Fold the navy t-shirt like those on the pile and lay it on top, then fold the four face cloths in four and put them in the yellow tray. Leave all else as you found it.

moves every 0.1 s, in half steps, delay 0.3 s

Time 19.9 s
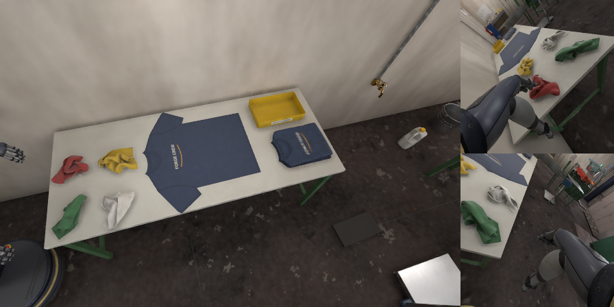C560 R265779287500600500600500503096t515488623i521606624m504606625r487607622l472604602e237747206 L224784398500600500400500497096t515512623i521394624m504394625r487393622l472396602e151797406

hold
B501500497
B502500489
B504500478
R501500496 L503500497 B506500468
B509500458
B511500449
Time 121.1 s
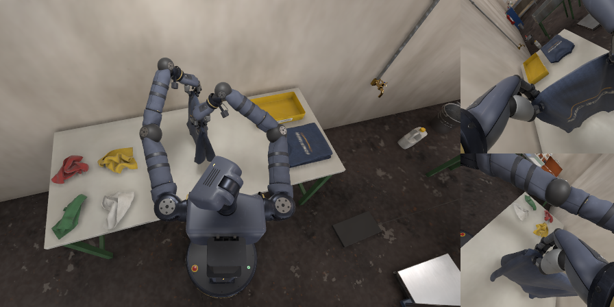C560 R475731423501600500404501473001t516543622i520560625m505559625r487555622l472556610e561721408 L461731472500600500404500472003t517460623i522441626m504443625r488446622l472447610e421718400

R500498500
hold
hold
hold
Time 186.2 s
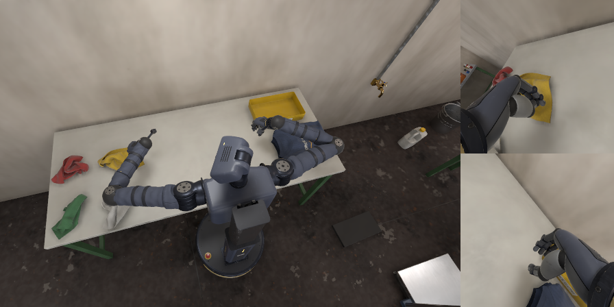C560 R552790459500600500441500581030t515524624i521569626m504570625r488570622l472572609e642751412 L373819432498600500592502461000t516442617i525455622m504448623r488451622l472449610e379760343

hold
L500506500500498500500t504498499i499505497m501502499r500497500l500497500
L497510501500496500500t501513505i498496501m500496501r500493500l500495500
L497516503502496501500t501527508i499482503m500485502r500484500l499485500
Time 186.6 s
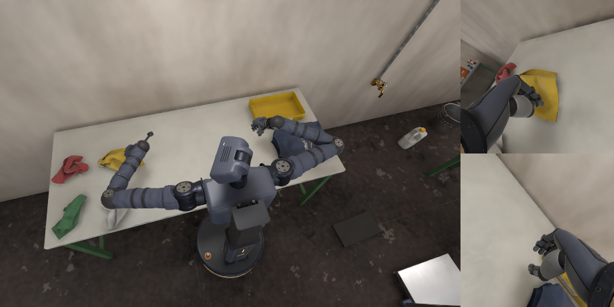C560 R551790458500600500441500581030t515524624i521569626m504570625r488570622l472572609e642751412 L371820430498600501593502463000t514442616i521453623m503448623r488449622l472447610e379759341

L497520503501494503500t501524508i500488503m500493502r500493500l500495499
L497524501499492502500t501529508i501482503m500488502r500491500l500490500
L496524499500494500500t501537509i501479503m500479502r500490500l499485500
L495524496502496501500t501538509i500475503m500480502r500483500l501483500
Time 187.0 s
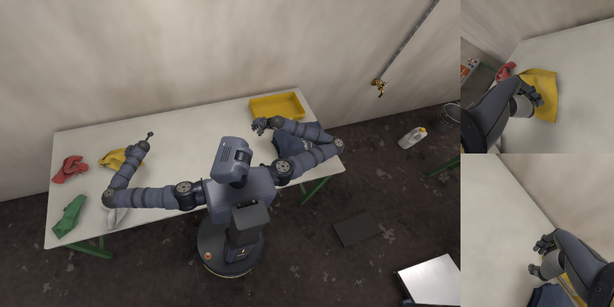C560 R551790458500600500441500581030t515524624i521569626m504570625r488570622l472572609e642751412 L370822430498600501594503465000t514443616i522452623m504446623r487442622l472441610e379760342

L495520496501498503500t501535509l501487499
L497514497t501518501i499486500m501492500r500492500
L497510497i499492500
Ll500499500
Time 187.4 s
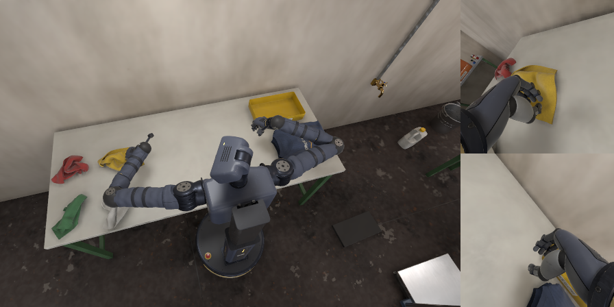C560 R551790458500600500441500581030t515524624i521569626m504570625r488570622l472572609e642751412 L369827430497600501595504469021t514468623i522435625m503429625r487428622l471424610e379762344

hold
hold
hold
L499508497500494500500
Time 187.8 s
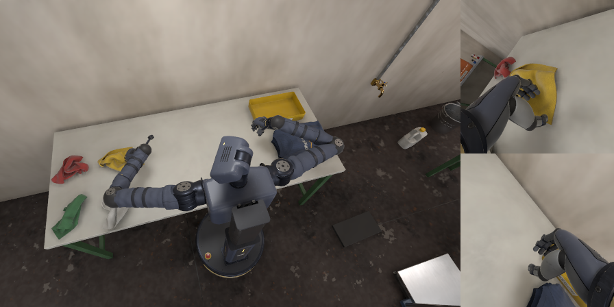C560 R551790458500600500441500581030t515524624i521569626m504570625r488570622l472572609e642751412 L369829429496600501595504470049t515485624i521421625m504421625r487420622l473418609e379763344

L498514495500488500500
L497516492500488500500
L496516494500488500500
L494516493500486500500
L496516494500486500500
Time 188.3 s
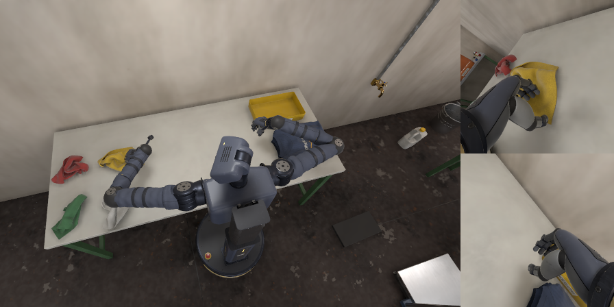C560 R551790458500600500441500581030t515524624i521569626m504570625r488570622l472572609e642751412 L368831429496600501596504474050t515486624i521420625m504421625r487420622l473418609e379764344

L499510497
hold
hold
L501500498
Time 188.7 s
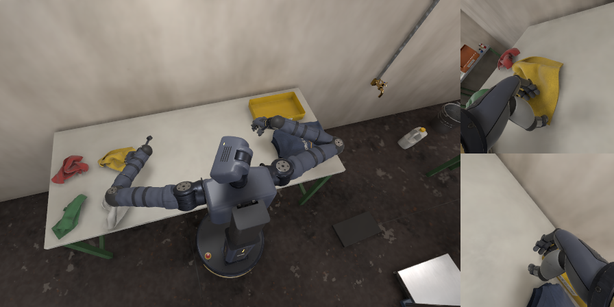C560 R551790458500600500441500581030t515524624i521569626m504570625r488570622l472572609e642751412 L367835427496600501599504484050t515486624i521420625m504421625r487420622l473418609e380765346

L500504500
L498506499
L500508500
L500508500
L500510500
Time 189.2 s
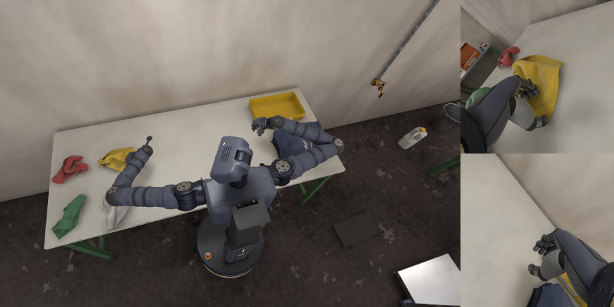C560 R551790458500600500441500581030t515524624i521569626m504570625r488570622l472572609e642751412 L367836427496600501599504484050t515486624i521420625m504421625r487420622l473418609e380766346

L500512500
hold
Lt501500501
L499510497
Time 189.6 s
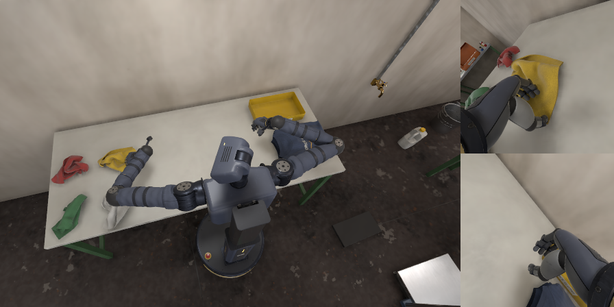C560 R552790458500600500441500581030t515524624i521569626m504570625r488570622l472572609e642751412 L367836427496600501599504484050t515486624i521420625m504421625r487420622l473418609e380766346

Lt501497501i500503501m500503501r500503500l500503500
L500510500t501493500i500503500m500501500r500505500l500505500
Lt501487499i500506500m500502500l500505500
L498510499t502481497i500509499m500504499r500504500l500504500
Lt502482497i500508499m500505499r500504500l500503500
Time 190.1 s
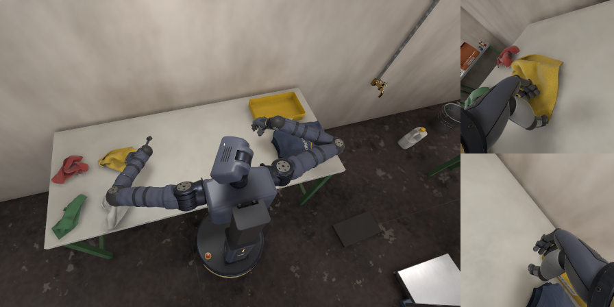C560 R552790458500600500441500581030t515524624i521569626m504570625r488570622l472572609e642751412 L367836427496600501599504484049t515485625i521421626m504422625r487422622l473420609e380766346

Lt501487497i500508498m500506499r500505500l500505500
Lt500493499i500506499m500506500r500506500l500506500
L503506499t500497500r500505500l500505500
L503508499t500501501r500504500l500504500
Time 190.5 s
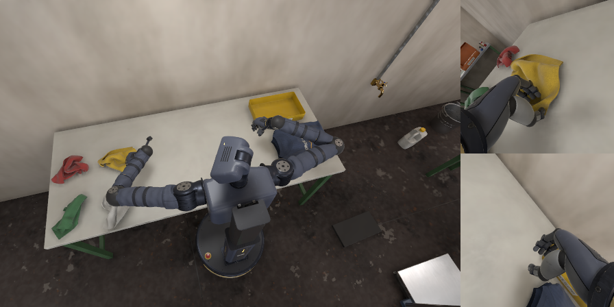C560 R552790458500600500441500581030t515524624i521569626m504570625r488570622l472572609e642751412 L367837427496600501599504484024t516467622i521430625m504426624r487427622l473425609e380766346

Lt499504502i500501501m500502501r500504500l500504500
Lt499505502l500504500
L501510498t499506502i500500501r500503500
Lr500502500l500502500
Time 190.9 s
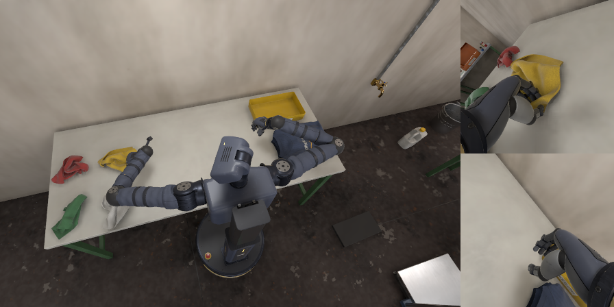C560 R552790458500600500441500581030t515524624i521569626m504570625r488570622l472572609e642751412 L367837427495600501599505484015t516463622i521434624m504431624r487433622l472431609e380766346

L503510499t500506501i500499500r500500499l500499500
Lt499507502i500500501m500502501r500498500l500498500
Lt500502501m499500500r500501500l500501500
Lt500497500i500503500m500501500
Lt501493498i500504498m500502499r500503500l500503500
Li500505498r500502500l500502500
Lt501490497i500506498m500504499
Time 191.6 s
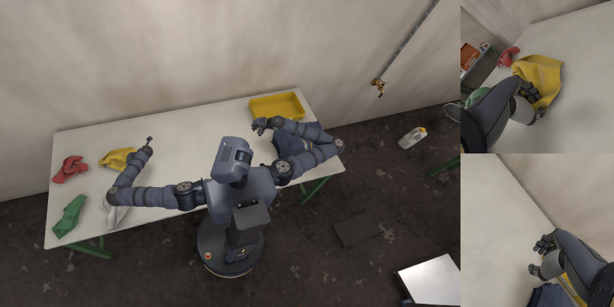C560 R552790458500600500441500581030t515524624i521569626m504570625r488570622l472572609e642751412 L367836427495600501599505484018t515467623i521435625m504433625r487435622l472433609e380766346

Lt501492498i500505499
hold
Lt500494498i500505499m500501500r500501500l500501500
L503510499m500502500r500502500
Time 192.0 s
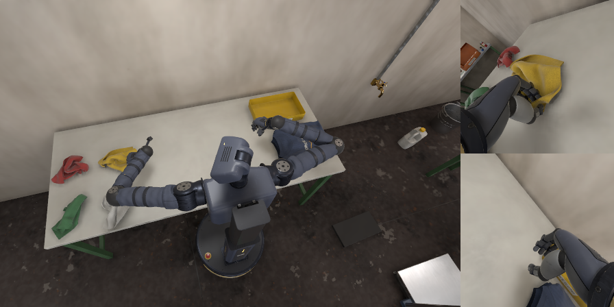C560 R552790458500600500441500581030t515524624i521569626m504570625r488570622l472572609e642751412 L367837427495600501599505484008t516460621i521439624m504436624r487438622l472436609e380766346

Ll500502500
Lt500494498
hold
L501512498t500493498i500505499
Lr500501500
Li500506499m500502500
Ll500501500
Lt500493497r500501500
Lt500492497i499506498m500502500
Lr500501500l500501500
L503512499
L498502499500500500500r500501500
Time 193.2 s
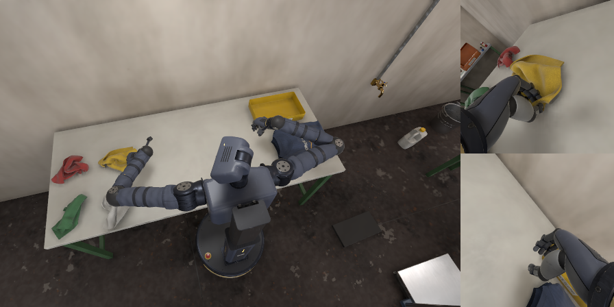C560 R552790458500600500441500581030t515524624i521569626m504570625r488570622l472572609e642751412 L367837427495600501599505484003t516458622i521440624m504439624r487441622l472440609e380766346

L500500500498500499500
L502500501499500497500
L504494500499500497500i500507498
L504488500499500497500m500502499
L502486501
L501484503t501491497r500501500
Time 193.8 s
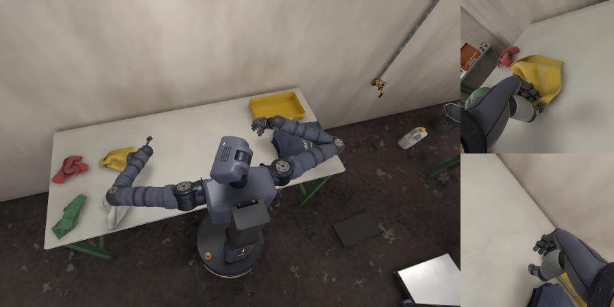C560 R551790458500600500441500581030t515524624i521569626m504570625r488570622l472572609e642751412 L367836427495600501599505484004t516458622i520440624m504439624r487442622l472440609e380766346

L506480507498502499500
L510476512498506499500
L519466518500510500500m500502500l500501500
L527456525500512500500
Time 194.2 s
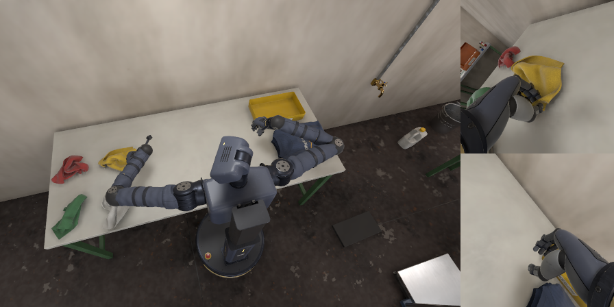C560 R551790458500600500441500581030t515524624i521569626m504570625r488570622l472572609e642751412 L368834428496600500599504484003t516458622i521440624m504439624r487442622l472440609e380765346

L533454532500516500500i500508498
L537458538500518500500m500503499r500501500
L542466542501518498500t500491496
L543474544499518497500t500490496l500501500
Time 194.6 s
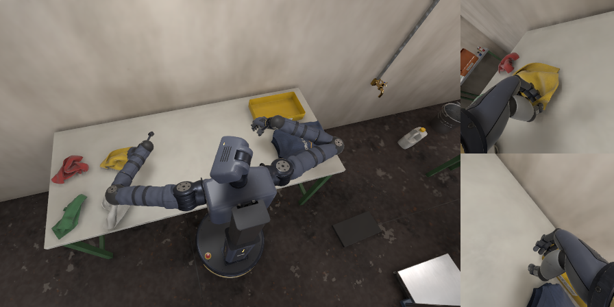C560 R551790458500600500441500581030t515524624i521569626m504570625r488570622l472572609e642751412 L372826432497600500597503478003t516458622i521440624m504439624r487443622l472441609e380764348

L544478547499520497500
L546480547500520500500e508500541
L547482550500518500500
L549484551501518498500
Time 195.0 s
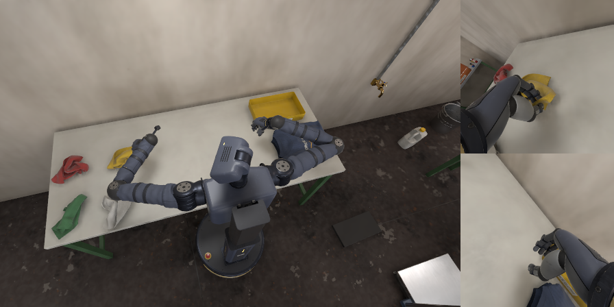C560 R551790458500600500441500581030t515524624i521569626m504570625r488570622l472572609e642751412 L380818440498600500594502465003t517458622i521440625m504440624r487444622l472442609e381765354

L551484551501520498500
L550484553500520500500
L552486554500520500500
L555488553501520498500
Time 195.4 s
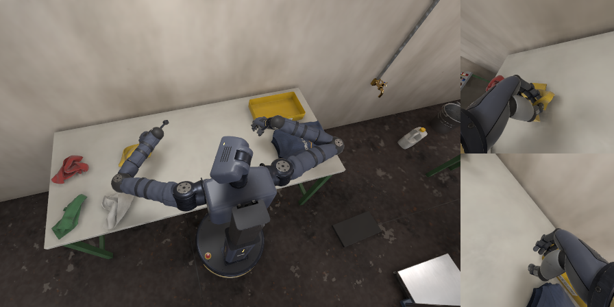C560 R551790458500600500441500581030t515524624i521569626m504570625r488570622l472572609e642751412 L391815451498600500587502452003t517458622i521440625m504440624r487444622l472442609e383766364

L556488551499520497500e523498552
L556488551498520499500e524496550
L556490549501520498500e525494548
L558492545501518498500e526498544
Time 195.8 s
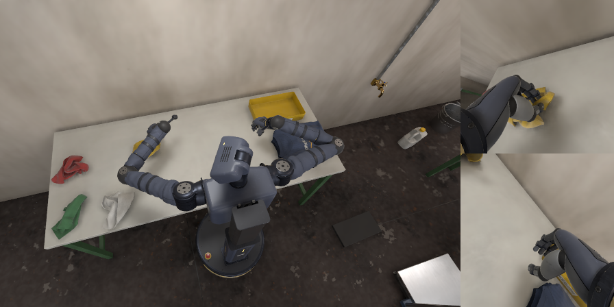C560 R551790458500600500441500581030t515524624i521569626m504570625r488570622l472572609e642751412 L403811463499600500579501439003t517458622i521440625m504440624r487444622l472442609e387767375

L558490544500518500500
L560488544500518500500
L563490543501518498500
L567490543503518499500
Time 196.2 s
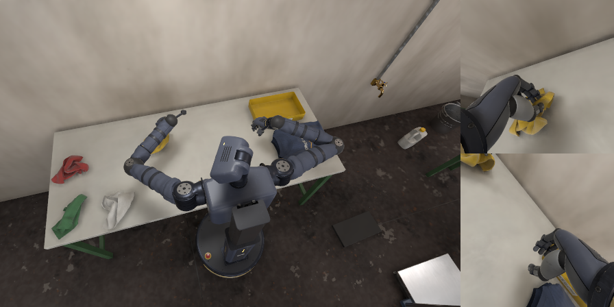C560 R551790458500600500441500581030t515524624i521569626m504570625r488570622l472572609e642751412 L415809474500600499569499428003t518458622i521440625m504440624r487444622l472442609e393766385

L571490544502518501500
L573490545500518500500e544490549
L573490545500518500500
L572490542500518500500
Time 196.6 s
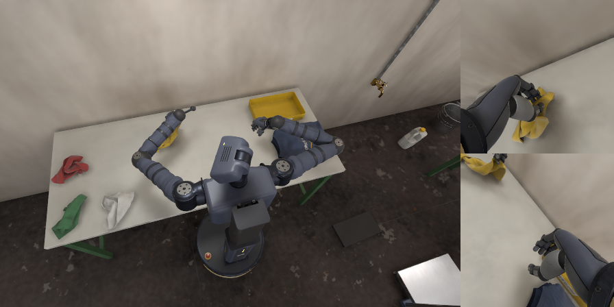C560 R551790458500600500441500581030t515524624i521569626m504570625r488570622l472572609e642751412 L429807484500600499559499419003t518458622i521440625m504441624r487444622l472442609e400766395

L569492539502518501500
L566494536502518501500
L561494532500518500500
L556494528501518498500
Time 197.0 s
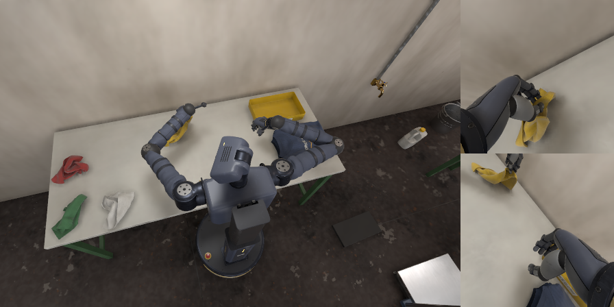C560 R552790458500600500441500581030t515524624i521569626m504570625r488570622l472572609e642751412 L445805494500600499547499412003t518458622i521440625m504441624r487444622l472442609e410765406

L550496521503518499500i499508497
L543498512502518501500e519492512
L538502495500516500500
L541504477500516500500
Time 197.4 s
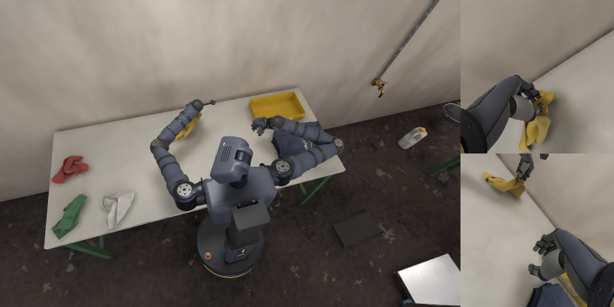C560 R552790458500600500441500581030t515524624i521569626m504570625r488570622l472572609e642751412 L459804501500600499534499406003t518458622i521440625m504441624r487444622l472442609e420764412

L546510453501518498500
L546512436501518498500
L545512427500516500500
L542514422500516500500e477512483
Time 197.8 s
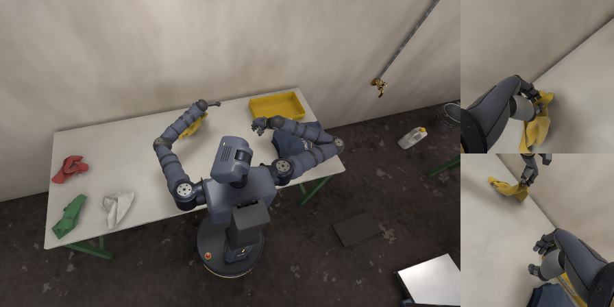C560 R551790458500600500441500581030t515524624i521569626m504570625r488570622l472572609e642751412 L468804500499600499522500402003t518458622i520440625m504441624r487444622l472442609e422764414

L535514424498516499500
L528516427498514499500
L517514432498510499500
L510512435498506499500
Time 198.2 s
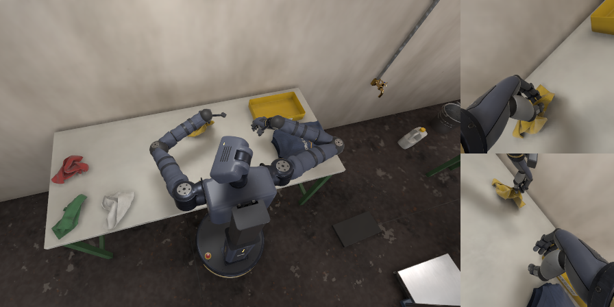C560 R551790458500600500441500581030t515524624i521569626m504570625r488570622l472572609e642751412 L478807485500600501509501400003t518458622i520440625m504441624r487444622l472442609e417768410

L503514435498504499500
L500514434500504500500e474506477
L493514433499504502500
L487514433497504501500
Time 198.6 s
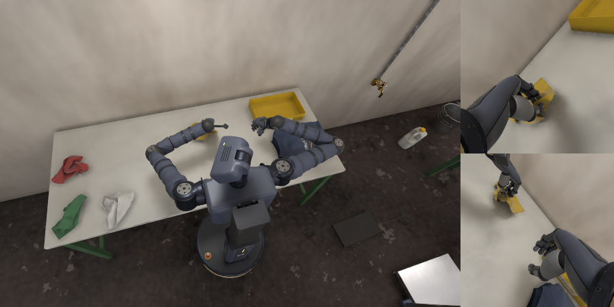C560 R551790458500600500441500581030t515524624i521569626m504570625r488570622l472572609e642751412 L482810470500600500501500400002t518458622i520440625m504441624r487444622l472442609e412771405

L479514432498504499500
L473514430500504500500
L467514430498504499500
L464514431498504499500
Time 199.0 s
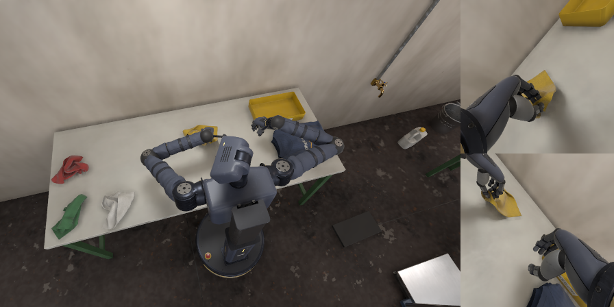C560 R552790458500600500441500581030t515524624i521569626m504570625r488570622l472572609e642751412 L481813455499600500498500400002t518458622i520440625m504441624r487444622l472442609e406773399

L463514435e456494441
L463514441500504500500
L466510453
L476508467
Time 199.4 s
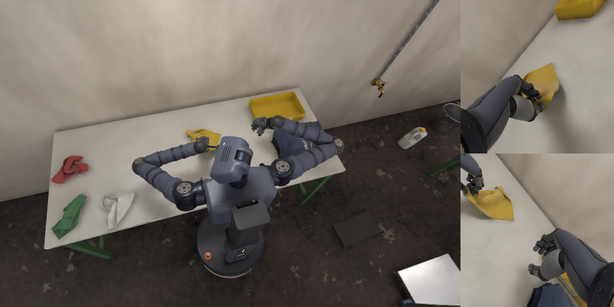C560 R551790458500600500441500581030t515524624i521569626m504570625r488570622l472572609e642751412 L474816440500600500495500400002t518458622i520440625m504441624r487444622l472442609e397775387

L487504482
L496500494497500501500
hold
L501500503
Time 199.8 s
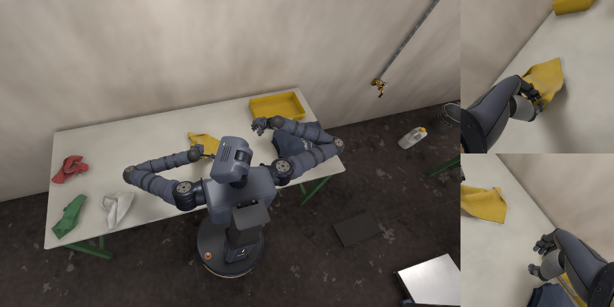C560 R551790458500600500441500581030t515524624i521569626m504570625r488570622l472572609e642751412 L467818429500600500494500400002t518458622i520440625m504441624r487444622l472442609e389774376

hold
hold
hold
R486502503500494500500t500499500i500501500l500501500
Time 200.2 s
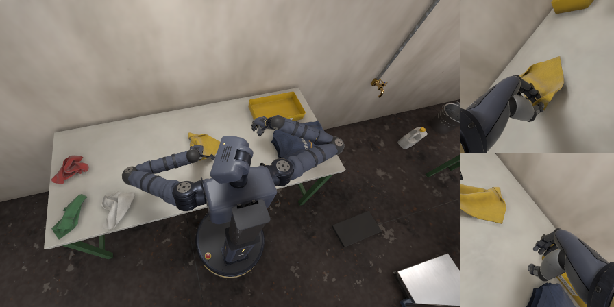C560 R552790458500600500441500581030t515524624i521569626m504570625r488570622l472572609e642751412 L467818428499600499494499400002t518458622i520440625m504441624r487444622l472442609e389773375

R471504508500488500500t500498500i500502500m500501500r500502500l500502500
R455508513500484500500
R441510514502478501500t500497500i500502500m500503500r500503500l500502500
R434516516501474503500
R430520516499472502500t500497500i500503500m500503500r500502500l500503500
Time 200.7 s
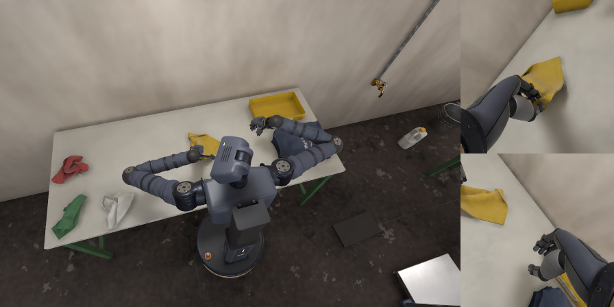C560 R549790459500600500437500578031t515524624i521570626m504570625r488570622l472573609e640751415 L467818428499600499494499400002t518458622i520440625m504441624r487444622l472442609e389773375

R430524516499470502500i500502500
R432528515502470501500t500497500i500503500m500503500r500503500l500503500
R433530513502470501500r500502500
R434532511501470503500t500497500i500503500m500503500r500503500l501503500
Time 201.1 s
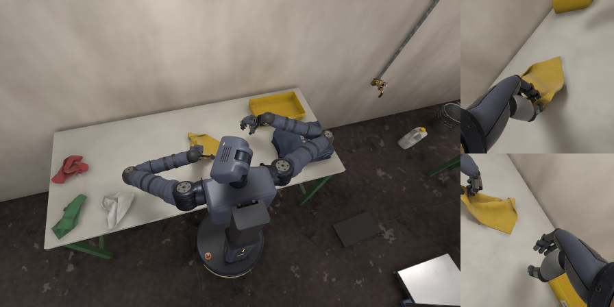C560 R534793463499600500424499565037t515521624i521573626m504573625r488573622l472575610e631755427 L467818428499600499494499400002t518458622i520440625m504441624r487444622l472442609e389773375

R439536509501470503500e455514534
R441538508501470503500t500497500i500503500m500503500r500503500l500503500e454514532
R442536506501470503500m500502500
R443538504501470503500t500498500i500502500m500502500r500502500l500502500
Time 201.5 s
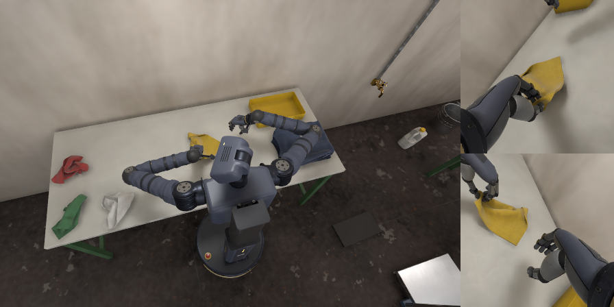C560 R519800466498600500411498545043t515518624i521576626m504576625r488576622l472578610e620760437 L467819428499600499494499400002t518458622i520440625m504441624r487444622l472442609e389773375

R447542504501474503500
R448544502501478503500r500501500
R451548501502482501500
R453552499502484501500
